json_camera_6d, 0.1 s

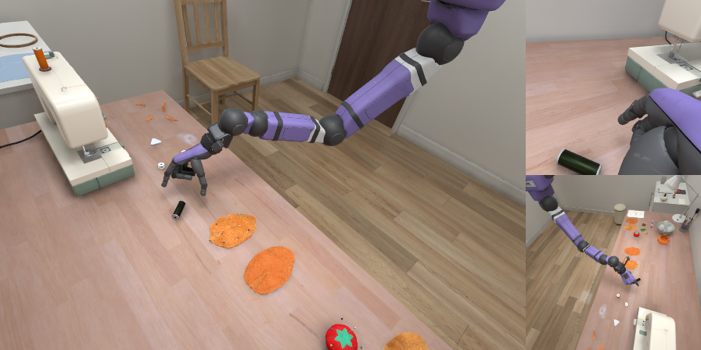R -225 36 845, -16 96 25, -99 -17 3, 65, tips 17 -10 122, 16 104 118, 6 36 87, -9 32 78, -18 32 70. Base. Camera 688, 10 -73 -68
{"arm": {"position": [-0.225, 0.036, 0.845], "rotation": [-0.067, 0.243, -0.968, -0.985, -0.169, 0.026], "gripper": 0.065, "thumb": [0.017, -0.010, 0.122], "index": [0.016, 0.104, 0.118], "middle": [0.006, 0.036, 0.087], "ring": [-0.009, 0.032, 0.078], "little": [-0.018, 0.032, 0.070]}, "base": [0.000, 0.000, 0.000]}

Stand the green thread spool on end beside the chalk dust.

{"arm": {"position": [-0.229, 0.045, 0.844], "rotation": [-0.074, 0.241, -0.968, -0.984, -0.175, 0.032], "gripper": 0.050, "thumb": [0.015, 0.002, 0.122], "index": [0.015, 0.093, 0.122], "middle": [0.006, 0.037, 0.087], "ring": [-0.009, 0.031, 0.078], "little": [-0.018, 0.033, 0.070]}, "base": [0.000, 0.000, 0.000]}
